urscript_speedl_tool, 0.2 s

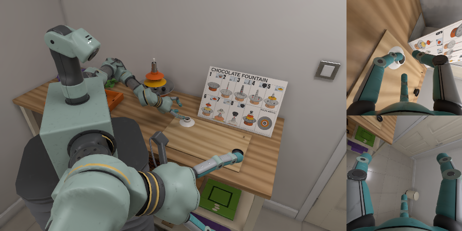R 73 374 269, 69 57 44, 70 -36 -62, 142, tips 0 -82 147, 71 41 147, -71 41 147. L 30 734 1051, 68 61 41, 34 -76 56, 50, tips 0 28 147, 12 -5 148, -50 -29 147. Camera 820, 0 59 81, 100 0 0

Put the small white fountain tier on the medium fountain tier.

speedl(in_tool([0.000, -0.001, -0.001, 0.00, 0.00, 0.00]), a=5) # right
rq_move(0) # right
set_thumb([0.000, 0.000, 0.000]) # right
set_index([0.000, 0.000, 0.000]) # right
set_middle([0.000, 0.000, 0.000]) # right
speedl(in_tool([0.001, -0.002, 0.000, 0.00, 0.00, 0.00]), a=5) # left
rq_move(165) # left
set_thumb([0.000, 0.000, 0.000]) # left
set_index([0.000, 0.000, 0.000]) # left
set_middle([0.000, 0.000, 0.000]) # left
